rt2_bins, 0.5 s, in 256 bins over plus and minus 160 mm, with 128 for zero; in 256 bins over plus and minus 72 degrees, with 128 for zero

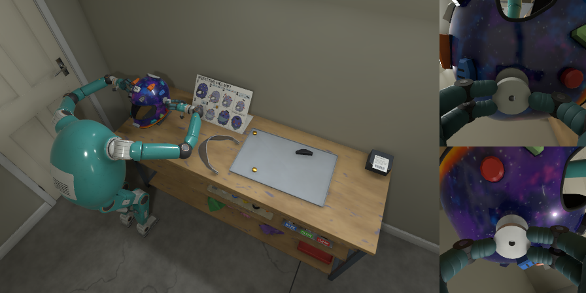R 564 -157 996, 1 100 -1, -92 2 38, 30, tips 0 -26 130, 12 21 131, -12 22 130. L 565 146 996, 1 -100 -3, 0 3 -100, 30, tips 0 24 129, 12 -23 131, -12 -23 131. Base. Camera -420 -1156 2211, 52 33 -79, 48 -87 -5

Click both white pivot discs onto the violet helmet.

0 128 133 128 128 128 128 224 128 128 128 128 128 128 128 128 128 128 122 128 128 128 128 223 128 128 128 128 128 128 128 128 128 128 128 128
